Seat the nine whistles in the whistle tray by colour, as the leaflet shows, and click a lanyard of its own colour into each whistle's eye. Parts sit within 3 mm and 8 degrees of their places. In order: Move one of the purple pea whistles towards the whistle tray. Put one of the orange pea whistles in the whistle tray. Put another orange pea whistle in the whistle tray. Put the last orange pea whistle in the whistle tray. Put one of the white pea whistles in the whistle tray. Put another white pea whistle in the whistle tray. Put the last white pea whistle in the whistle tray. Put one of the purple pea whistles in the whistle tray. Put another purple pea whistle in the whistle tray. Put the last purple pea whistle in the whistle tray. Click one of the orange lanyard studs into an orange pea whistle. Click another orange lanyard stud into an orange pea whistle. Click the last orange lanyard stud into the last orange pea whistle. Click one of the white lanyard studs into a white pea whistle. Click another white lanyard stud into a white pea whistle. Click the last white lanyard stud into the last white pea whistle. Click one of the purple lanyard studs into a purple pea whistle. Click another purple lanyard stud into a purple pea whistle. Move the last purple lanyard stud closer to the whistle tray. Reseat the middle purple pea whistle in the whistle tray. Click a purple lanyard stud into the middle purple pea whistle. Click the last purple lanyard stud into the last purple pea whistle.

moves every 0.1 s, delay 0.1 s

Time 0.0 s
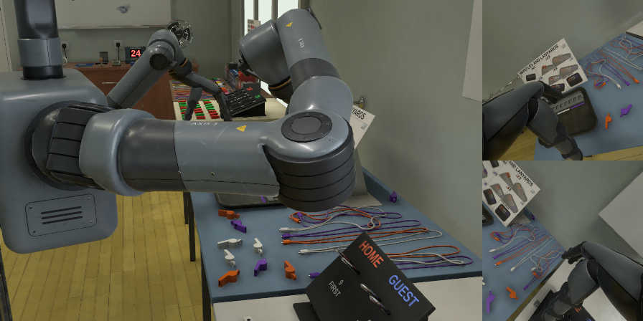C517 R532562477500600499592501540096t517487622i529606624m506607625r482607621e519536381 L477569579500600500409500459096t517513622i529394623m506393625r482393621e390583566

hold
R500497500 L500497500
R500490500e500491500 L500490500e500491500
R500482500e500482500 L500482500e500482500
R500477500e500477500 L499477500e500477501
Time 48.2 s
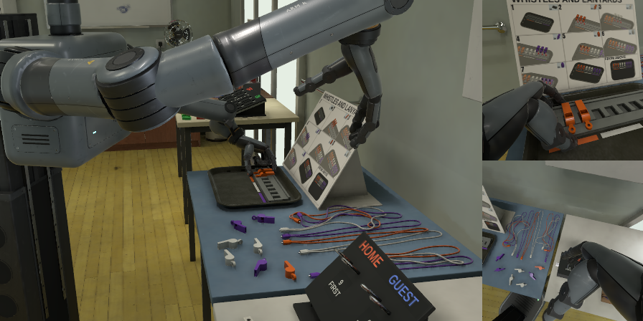C517 R536539456442574534579562500096t517487622i529606623m506607625r482607621e467522414 L516630651518583448404504473041t517493624i527415625m506456571r487460563e411558634

hold
Lt500499500
Lt500499500i500500501
Lt500501500i500499500
Lt500502500i500498500
Lt500503500i500497499
L500499500t500504500i501496500
L500496500t499505500i500496500
L500490499m500500501r500500501e497491503
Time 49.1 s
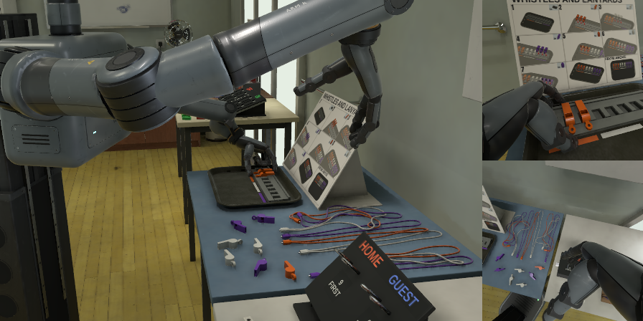C517 R537539456442574534579562500096t517487622i529606623m506607625r482607621e467522414 L517630651518583448404504473045t517496624i527412625m506456571r487460563e411558634

L500480497500502500500i500498500m500500502r500500502e496486505
L501472491501506500500t500501500m500500503e497484506
L502472472503513500500r500500502e498483506
L504475452504520501500i500499500e501484505
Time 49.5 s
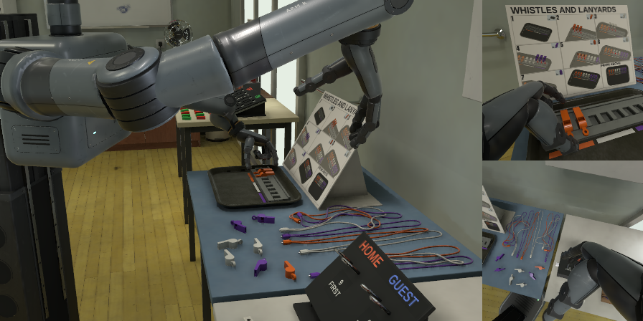C517 R537539456442574534579562500096t517487622i529606623m506607625r482607621e467522414 L517623650517584448403504475050t517499624i528409626m506456573r487460565e409553636

L505484441505524501500m500500501r500500501e509489505
L505492438505527500500r500500501e514494504
L505496436505529499500e521497504
L505499436505530498500e526500503
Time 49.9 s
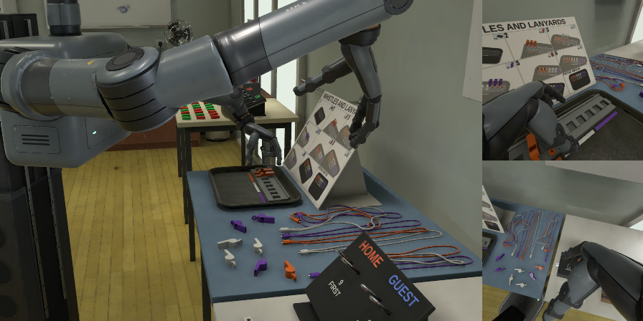C517 R536539456442574534579562500096t517487622i529606623m506607625r482607621e467522414 L518614626498588452401504512051t517499624i528408626m506456575r487460566e412547638

L504499435505532497500e532504501
L504499436505533497500e537503500
L504499436506534496500e541506497
L504499436505534495500e543512493
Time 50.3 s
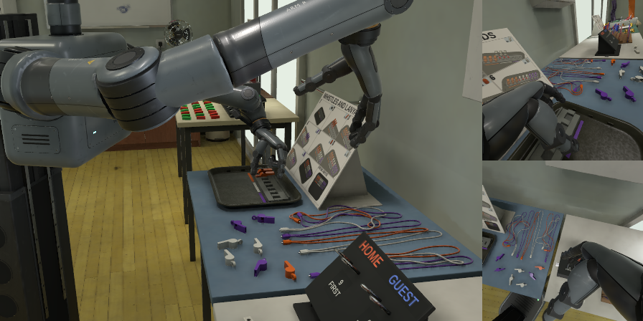C517 R536539456442574534579562500096t517487622i529606623m506607625r482607621e467522414 L520614601483591463414505551051t517499624i528408626m506456575r487460567e426548639

L505499437504534494500
L504499438503535493500
L504499438502534493500
L503499437501534493500
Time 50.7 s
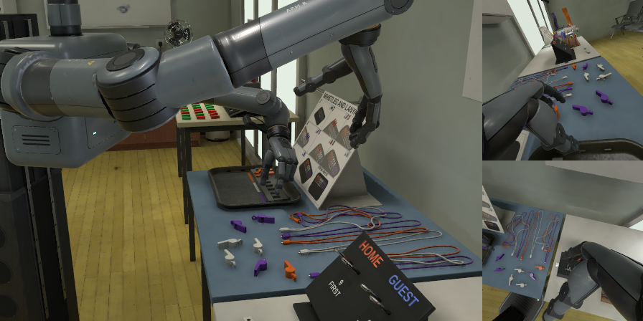C517 R537539456442574534579562500096t517487622i529606623m506607625r482607621e467522414 L522614571475595484458504591051t517499624i528408626m506456575r487460567e445555634

L503499437501534492500
L503499437500534492500
L503499436499534493500
L504498437498532493500
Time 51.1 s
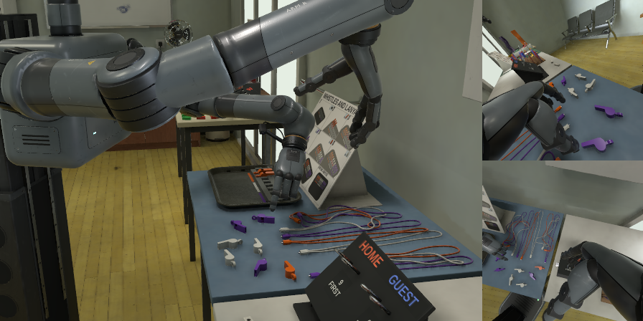C517 R537539456442574534579562500096t517487622i529606623m506607625r482607621e467522414 L523614543481598498510504599051t517499624i528408626m506456575r487460567e466565619

L503499436497531494500
L503499437497529494500
L503500436496527495500
L503501439496525496500
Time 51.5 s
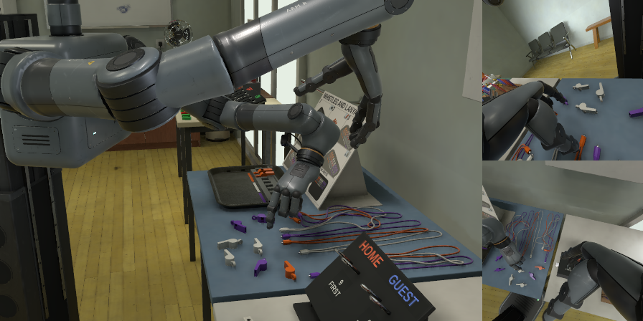C517 R537539456442574534579562500096t517487622i529606623m506607625r482607621e467522414 L525614515489599501555505583051t517499624i528408626m506456575r487460567e484568595

L503505445496521496500
L503509454497516497500
L501510470498510498500
L500509487499505498500
